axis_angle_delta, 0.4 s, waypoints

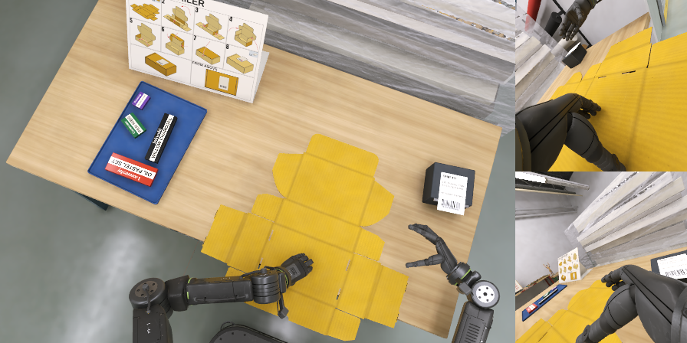R 601 -217 950, -19 93 -32, 97 22 9, 81, tips 13 -10 103, 18 89 104, 3 90 105, -11 90 102, -24 88 86. L 432 32 817, 0 0 -100, -79 62 0, 81, tips 12 10 103, 18 -89 104, 3 -90 105, -11 -90 102, -24 -88 86. Base. Camera 311 114 2165, 26 9 -96, 36 -93 1

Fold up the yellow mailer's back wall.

right position: 0.0 0.0 0.0; rotation: -0.55 0.80 0.24 0.1; thumb: 0.0 0.0 0.0; index: 0.0 0.0 0.0; ring: 0.0 0.0 0.0; little: 0.0 0.0 0.0
left position: -0.3 -0.2 -0.8; rotation: 0.00 -1.00 0.02 16.9; thumb: 0.0 0.0 0.1
base: 0.0 0.0 0.0
